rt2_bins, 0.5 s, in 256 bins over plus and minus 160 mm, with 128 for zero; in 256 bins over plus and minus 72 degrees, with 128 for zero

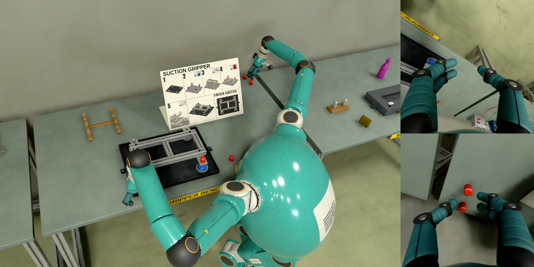R 465 -681 71, 19 -1 -98, 8 100 1, 35, tips 0 -27 146, 12 26 147, -12 26 146. L 381 417 198, 14 0 -99, 0 100 0, 38, tips 0 28 145, 12 -27 147, -12 -27 147. Base. Camera -143 887 1242, 36 -60 -72, -82 -56 6

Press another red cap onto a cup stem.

0 131 129 94 128 128 128 216 128 135 128 128 121 128 128 122 128 128 128 128 128 128 128 178 128 128 128 128 128 128 128 128 128 128 128 128
